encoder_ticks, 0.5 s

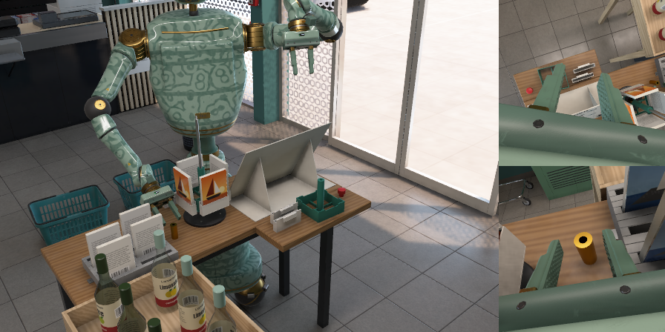R joints 58 30 -117 70 -48 -35 -28, 543 -147 828, 77 44 -46, 50 -87 0, 49. L joints 107 57 -75 100 -136 117 2, 520 319 1316, 46 0 -89, 0 -100 -1, 40. Torso joints 440. Base. Camera 2026 -36 1772, -88 10 -46, 13 99 -3
2714,2394,720,2848,1497,1649,1729,49,3264,2696,1198,3183,501,3376,2073,40,440,0,0,2048

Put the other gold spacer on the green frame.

2665,2305,733,2666,1360,1686,1867,49,3264,2696,1198,3184,501,3376,2073,40,440,0,0,2048
